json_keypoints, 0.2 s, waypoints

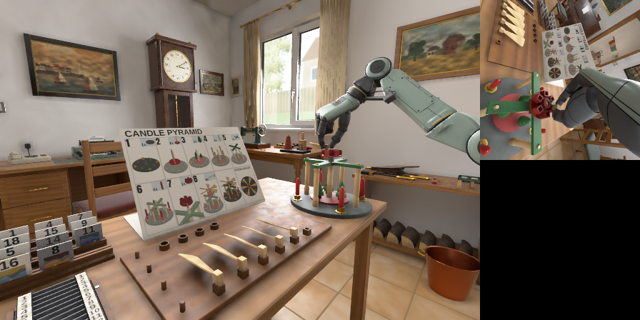R 505 172 205, 31 -8 -95, 29 96 2, 2, tips 19 42 148, 22 71 150, 8 55 75, -13 52 68. Camera -105 724 273, 92 -35 -16, -35 -94 -1
{"arm": {"points": [468.1, 181.6, 319.1, 502.0, 161.6, 205.3, 508.4, 182.9, 205.6], "thumb": [19.3, 41.7, 147.9], "index": [21.5, 71.4, 150.2], "middle": [8.3, 54.6, 75.5], "ring": [-13.3, 52.0, 67.6]}}

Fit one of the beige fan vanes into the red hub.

{"arm": {"points": [468.1, 181.7, 321.6, 501.8, 160.8, 207.7, 508.7, 183.7, 208.0], "thumb": [19.8, 40.1, 148.1], "index": [21.5, 73.2, 150.1], "middle": [8.3, 54.6, 75.3], "ring": [-13.3, 52.1, 67.6]}}
